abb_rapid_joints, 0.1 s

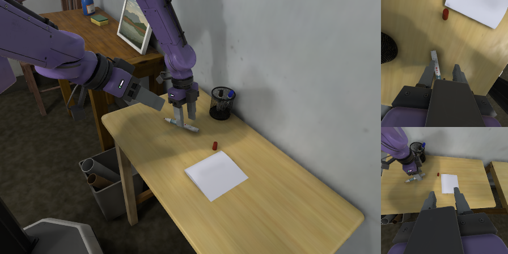R joints 126 -3 61 110 40 54 -112, 450 163 273, 64 42 -65, 72 -63 30, 46. L joints 120 11 -16 95 56 -30 -89, 509 370 62, 16 -14 -98, -58 -81 2, 46. Torso joints 771. Camera 585 -304 618, -7 75 -66, 99 15 7
T_ROB_R: MoveAbsJ [126.3,-3.3,61.4,110.4,40.3,54.2,-111.5], vmax, fine, tool0;
T_ROB_R: g_MoveTo 46.2;
T_ROB_L: MoveAbsJ [120.2,10.8,-16.0,95.2,55.6,-30.0,-88.6], vmax, fine, tool0;
T_ROB_L: g_MoveTo 46.2;
Set_torso [771.2];

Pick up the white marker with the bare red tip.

T_ROB_L: MoveAbsJ [118.9,9.3,-17.7,93.5,58.7,-29.0,-79.0], vmax, fine, tool0;
